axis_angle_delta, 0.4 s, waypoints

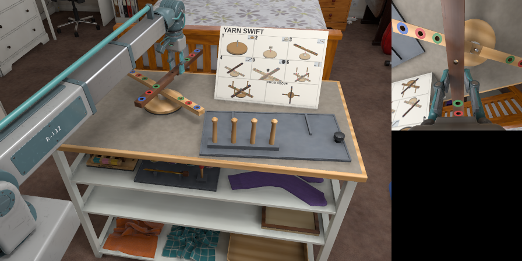R 834 -224 162, 0 0 -100, 30 95 0, 29. Base. Camera -293 -534 778, 76 17 -62, 18 -98 -4

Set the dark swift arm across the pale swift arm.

position: 1.1 4.6 -2.9; rotation: 0.00 -0.01 -1.00 16.4; gripper: 0.0
